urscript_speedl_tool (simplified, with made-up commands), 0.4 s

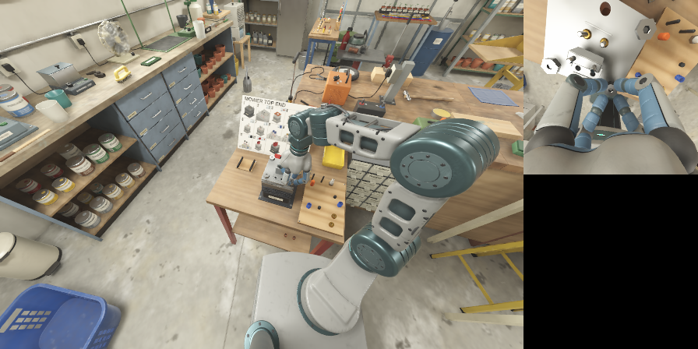R 119 562 404, 0 100 0, 77 0 -63, 21, tips 0 -20 158, 20 0 158, 0 20 157, -20 0 158. Base. Camera 748, 0 80 60, 100 0 0

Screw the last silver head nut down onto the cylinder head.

speedl(in_tool([-0.001, -0.001, -0.003, 0.00, -0.01, -1.98]), a=5)
rq_move(229)
set_thumb([0.000, 0.014, 0.000])
set_index([-0.013, 0.000, 0.000])
set_middle([0.000, -0.014, 0.000])
set_ring([0.015, 0.000, 0.000])
set_base([0.000, 0.000, 0.000])
